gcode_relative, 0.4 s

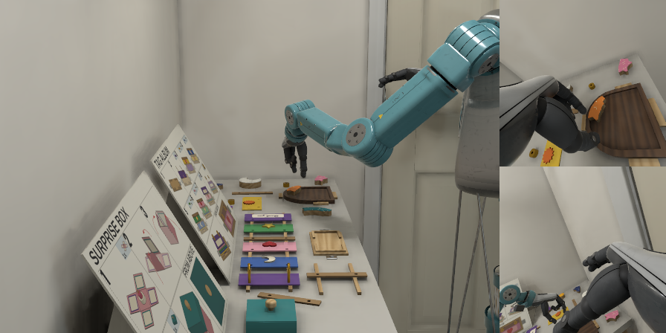R 457 -90 317, 11 93 -35, 97 -3 24, 96, tips 15 -12 123, 21 106 124, 4 106 125. L 596 190 92, -4 -20 -98, -95 32 -3, 23, tips 14 -21 124, 15 -74 125, 6 -43 74. Base. Camera -651 1542 552, 71 -66 -24, -68 -73 -2

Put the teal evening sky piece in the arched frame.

T2 G91 G1 X-31.6 Y20.2 Z-0.8 A0.1 B-0.5 C-15.1 S22.8
